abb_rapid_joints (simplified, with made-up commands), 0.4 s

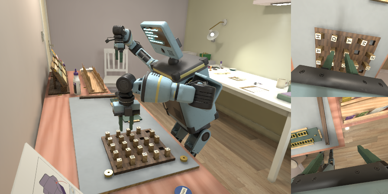R joints 168 62 -105 105 -55 116 -132, 365 -350 1258, 0 0 -100, 0 -100 0, 110. L joints 137 54 -105 90 -76 95 -60, 526 351 1076, 0 -1 -100, -100 9 0, 33. Torso joints 436. Base. Camera 761 1087 1509, -38 -86 -35, -92 39 4
T_ROB_R: MoveAbsJ [168.2,61.9,-104.5,104.6,-55.2,116.0,-132.3], v10, fine, tool0;
T_ROB_R: g_MoveTo 110.0;
T_ROB_L: MoveAbsJ [137.0,53.8,-104.9,89.9,-75.7,94.6,-60.2], v10, fine, tool0;
T_ROB_L: g_MoveTo 33.4;
Set_torso [436.2];
Set_base [0.0,0.0,0.0];

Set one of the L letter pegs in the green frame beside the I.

T_ROB_R: MoveAbsJ [168.1,61.9,-104.6,104.7,-55.2,115.9,-132.4], v10, fine, tool0;
T_ROB_L: MoveAbsJ [133.7,52.5,-104.2,69.6,-79.5,96.3,-80.9], v300, fine, tool0;
Set_base [-0.1,0.2,0.0];
